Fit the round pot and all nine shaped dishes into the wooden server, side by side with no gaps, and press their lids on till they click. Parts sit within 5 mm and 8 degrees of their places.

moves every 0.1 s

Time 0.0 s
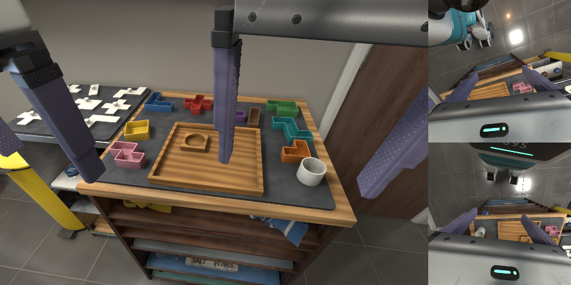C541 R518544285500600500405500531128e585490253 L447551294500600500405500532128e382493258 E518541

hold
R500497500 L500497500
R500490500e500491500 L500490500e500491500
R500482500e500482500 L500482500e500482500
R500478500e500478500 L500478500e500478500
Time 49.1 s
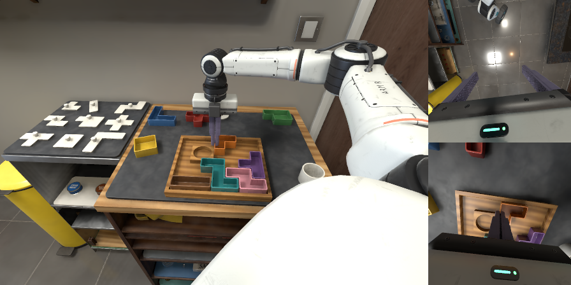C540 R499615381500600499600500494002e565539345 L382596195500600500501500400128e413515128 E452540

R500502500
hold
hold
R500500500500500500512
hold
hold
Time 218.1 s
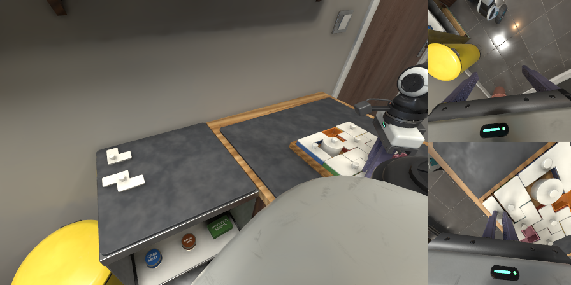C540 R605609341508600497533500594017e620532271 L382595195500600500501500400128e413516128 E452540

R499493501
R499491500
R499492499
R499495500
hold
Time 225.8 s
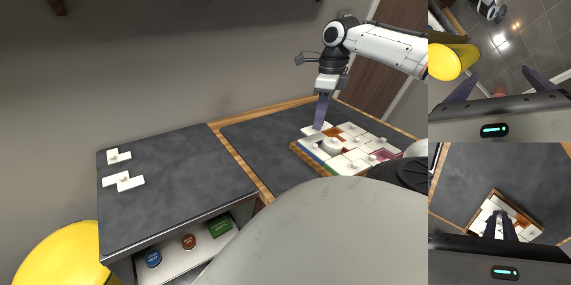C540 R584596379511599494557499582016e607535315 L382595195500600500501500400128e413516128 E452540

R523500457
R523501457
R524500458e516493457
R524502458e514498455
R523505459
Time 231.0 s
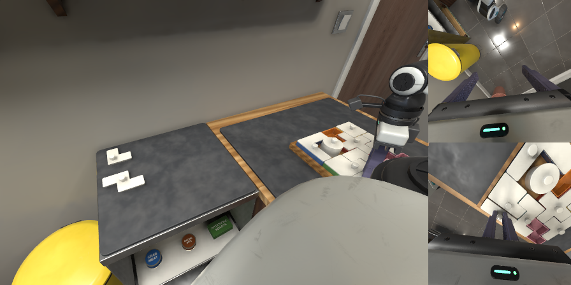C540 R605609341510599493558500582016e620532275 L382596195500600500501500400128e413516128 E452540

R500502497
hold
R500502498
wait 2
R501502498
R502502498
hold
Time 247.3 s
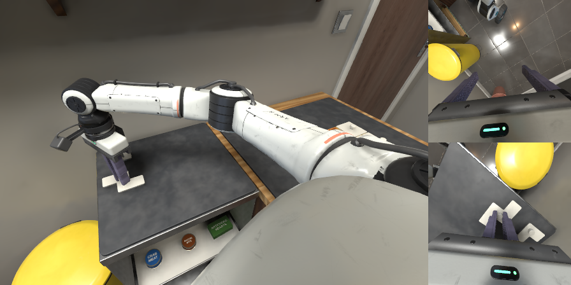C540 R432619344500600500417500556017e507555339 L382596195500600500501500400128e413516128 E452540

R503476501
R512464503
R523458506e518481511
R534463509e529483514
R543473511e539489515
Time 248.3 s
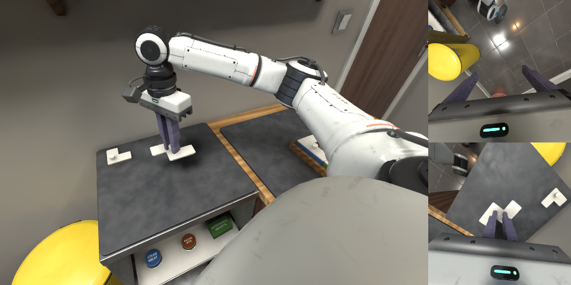C540 R472597354499600501417499556017e543547349 L382595195500600500501500400128e413516128 E452540

R553500510499500499500
R553500510
R553500509
R554500508
R554500508
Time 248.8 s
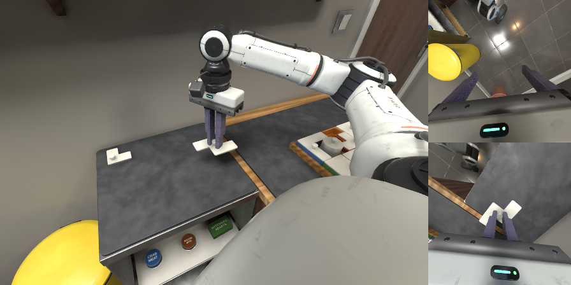C540 R502597359499600500417499556017e571546343 L382595195500600500501500400128e413516128 E452540

R553500507
R553500506
R553500506
R553500506
R553500505
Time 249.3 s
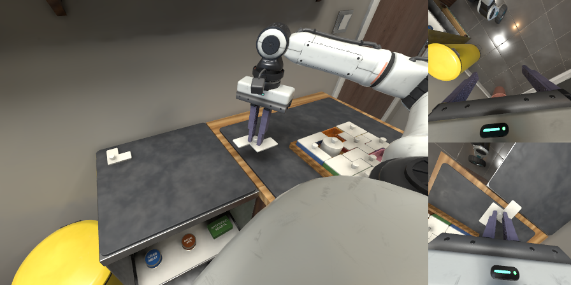C540 R532597363499600500417499556017e595541328 L382595195500600500501500400128e413516128 E452540

R554500504e531492467
R554500503e527496467
R553500503
R553500503
R554500502
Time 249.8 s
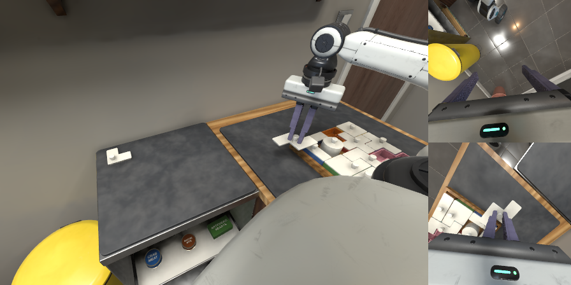C540 R562597365499600500417499556017e610537310 L382595195500600500501500400128e413516128 E452540

R554500501
R554499501e512499473
R554499500e510500475
R554500499e508498477
R554500499500501499500e506499481
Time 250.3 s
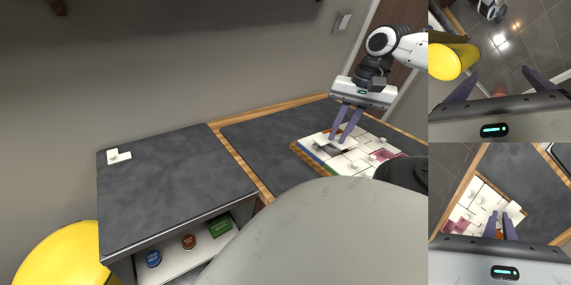C540 R592597364499600500417499556017e617536295 L382595195500600500501500400128e413516128 E452540

R553500499
R553500498
R554500497
R554501496
R553504496
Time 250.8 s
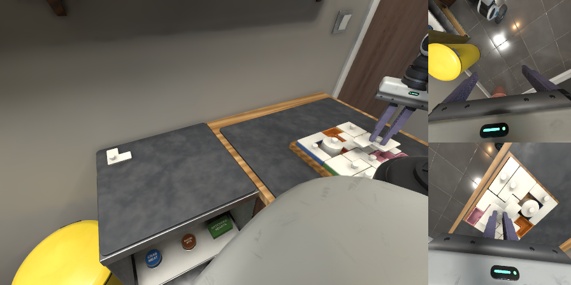C540 R622598363499600500418499557017e618536288 L382596195500600500501500400128e413516128 E452540

R550509496
R545515497
R528519498
R510518500
R501511501
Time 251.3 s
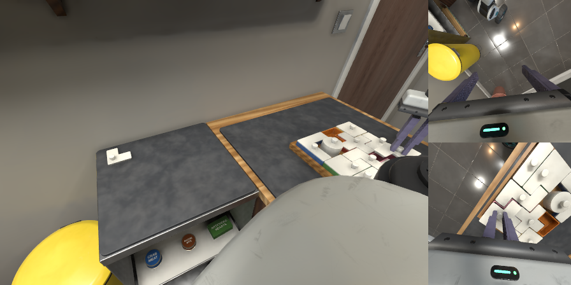C540 R638606361500600500418500557017e618538289 L382596195500600500501500400128e413516128 E452540

hold
hold
hold
R499504500
R499509500
R499509500
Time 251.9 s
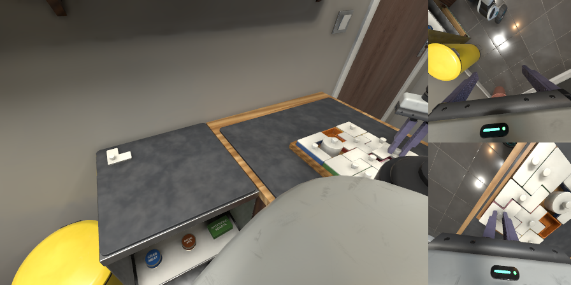C540 R638608362500600500418500557017e618539289 L382596195500600500501500400128e413516128 E452540

R499507500
R500505500
R500505500
hold
hold
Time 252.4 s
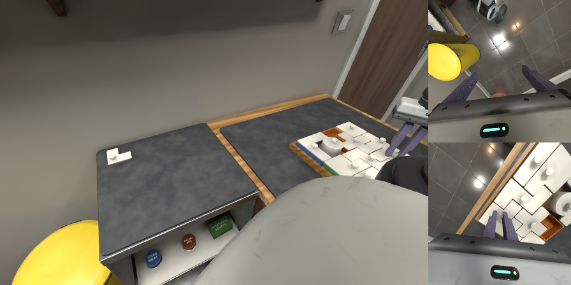C540 R638611362500600500418500557017e619540289 L382596195500600500501500400128e413516128 E452540

hold
R500508500
R500513500
R500513500
R500512500499500501500
R500507500
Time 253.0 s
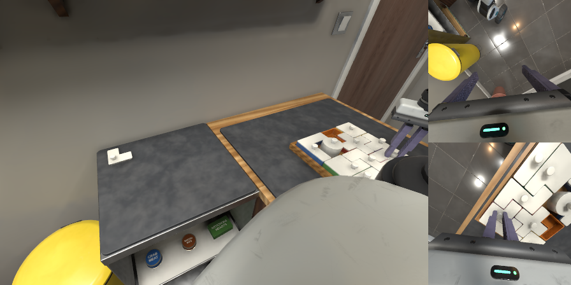C540 R638611362500600501418500557017e619540290 L382596195500600500501500400128e414516129 E452540

R500503500
R500501500
hold
hold
R500501500500500500510
hold
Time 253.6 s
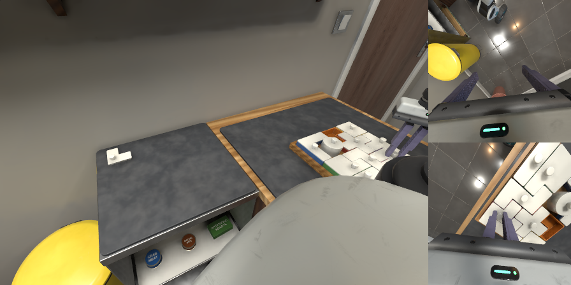C540 R638611362500600500418500557017e619540289 L382596195500600500501500400128e413516128 E452540

hold
hold
hold
hold
R500490500500500500503
R496480500500499500500
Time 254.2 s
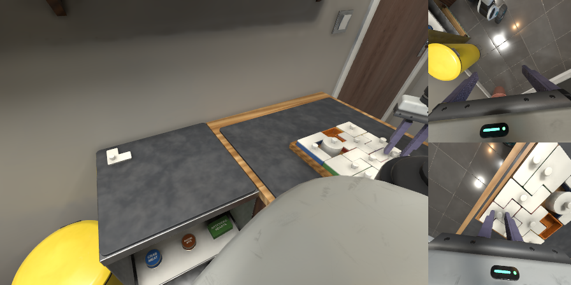C540 R637608362500600500418500557029e618539289 L382595195500600500501500400128e413516128 E452540

R476482500501495500500e502497494
R456490501501491499500e502500490
R447496502501489499500
R445498502501489500500
R445499502502489500500
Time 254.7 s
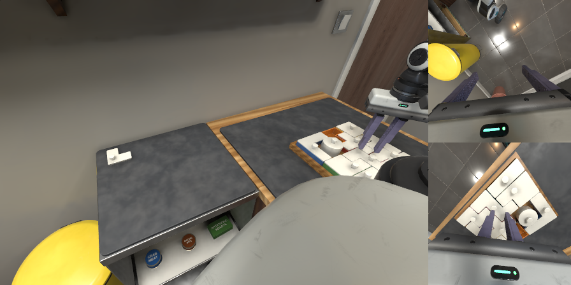C540 R612604362501600503409500541029e619538286 L382596195500600500501500400128e413516128 E452540

R445500501502488500500
R445500501501488500500
R445500502501489500500e497504515
R444500502501489501500
R445500502501489501500
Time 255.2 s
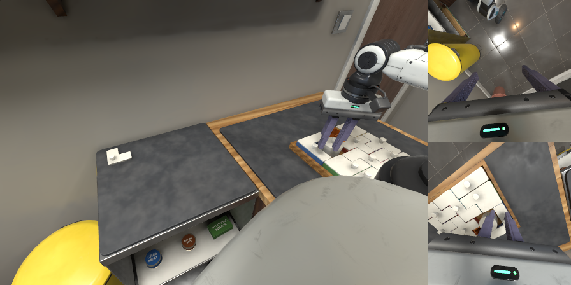C540 R582604363501600506402500520029e618539292 L382596195500600500501500400128e413516128 E452540

R445501501501489500500
R445500501502489500500
R445500502502488501500
R446500502502488501500e484506533
R445500502502489501500e480506535
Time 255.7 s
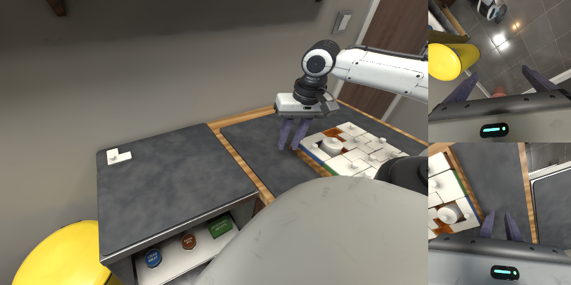C540 R548603364500599511400500496029e608540313 L382595195500600500501500400128e413516128 E452540

R445500501501489501500e478506536
R446500501501489500500
R445500502502489500500
R445501501502489501500
R445500501502489501500
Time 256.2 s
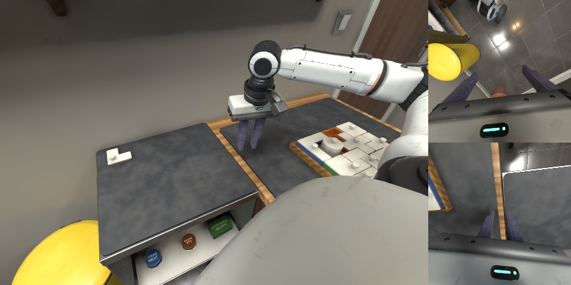C540 R520604365498599513403500477029e595542329 L382596195500600500501500400128e413516128 E452540

R445499502502488501500
R445500502502488501500
R445500501502489501500
R445500501502489502500
R445500501502489502500
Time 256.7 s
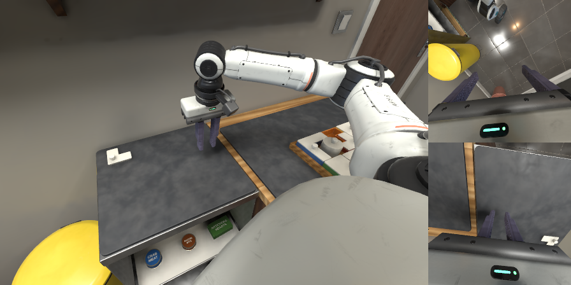C540 R490604365493599515410500457029e570546344 L382596195500600500501500400128e413516128 E452540

R445500501502489501500e453501514
R445499501502489501500
R445499502502488502500
R445500502502488502500
R445500501502489502500
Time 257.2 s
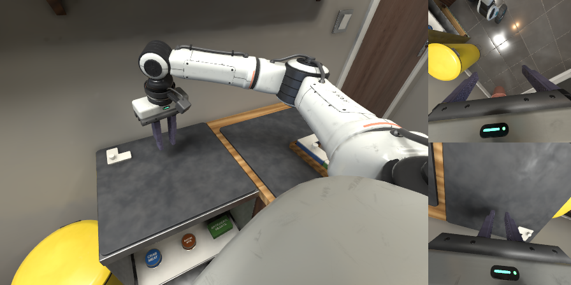C540 R459603366489598515422500438029e543546349 L382595195500600500501500400128e413515128 E452540

R445499501502489502500
R445499501502489502500
R444501501502489502500e452496490
R445503502502489502500 Le500498500
R447508502502489502500
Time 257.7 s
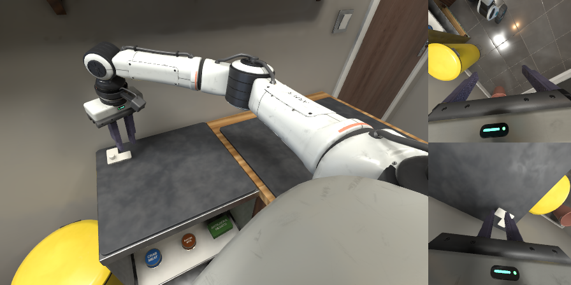C540 R425605366483597514438500421029e510546342 L382595195499600500501500400128e413515128 E452540

R452514501501490502500
R467518501501493502500
R482516502
R493510502501499501500
hold
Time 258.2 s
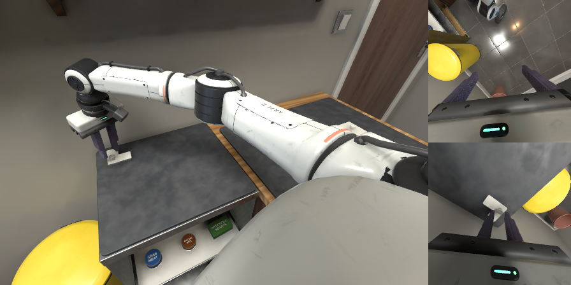C540 R415612366481597513444500417029e500548336 L382596195500600500501500400128e413515128 E452540

hold
hold
R501505500
R501510500
R501512500
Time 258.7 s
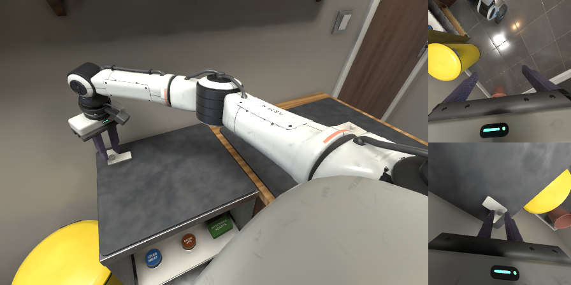C540 R415614366480597514444500417029e501549336 L382596195500600500501500400128e413515128 E452540

R500512500
R500510500
R500506500
hold
hold
hold
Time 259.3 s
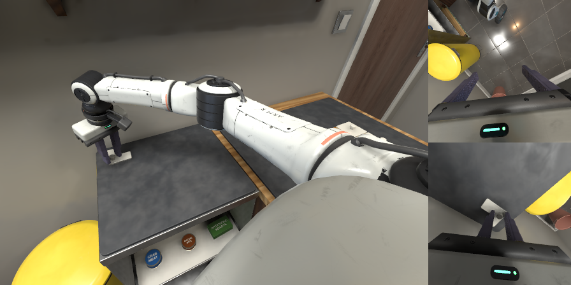C540 R415618366480597514444500417029e501552336 L382596195500600500501500400128e413515128 E452540

R500500500500500501471
hold
hold
hold
hold
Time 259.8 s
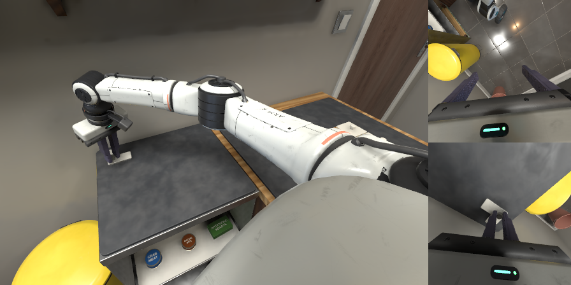C540 R415618366479597514444500417017e502552336 L382596195500600500501500400128e413515128 E452540

hold
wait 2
R501489500
R503475500
R510462502500502500500
R519456503500505499500
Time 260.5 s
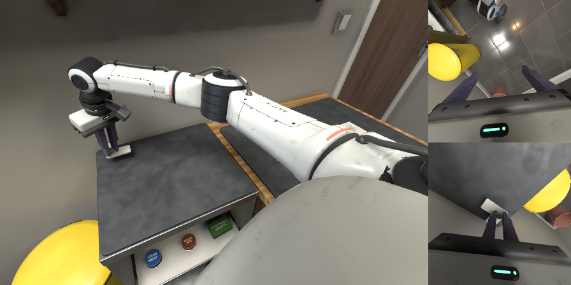C540 R418608367479597514443500418016e504548338 L382596195500600500501500400128e413515128 E452540

R533462505500508499500
R544474506499511500500e541490519
R551488508499512500500e549495517
R554497508499513499500e549499514
R555501507499514499500
